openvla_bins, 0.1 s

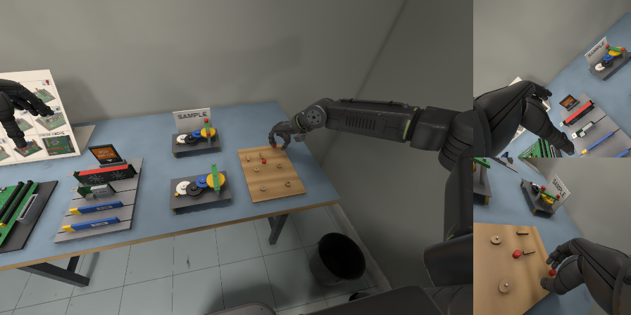R 150 -44 685, 0 68 73, -73 -50 46, 24, tips 12 21 104, 20 58 105, 5 58 105, -8 34 55, -18 33 50. L -391 -62 366, 0 68 73, 21 72 -67, 81, tips 13 10 103, 18 -89 104, 3 -90 105, -11 -90 102, -24 -88 86. Base. Head -12 47. Camera 529, 0 -68 -73

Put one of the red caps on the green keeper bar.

125 130 126 128 121 121 77 128 128 128 128 128 128 128 128 128 128 128 128 128 128 128 128 128 128 128 128 128 255 128 128 128 128 128 128 128 128 128 128 128 128 128 128 128 128 128 128 128 128
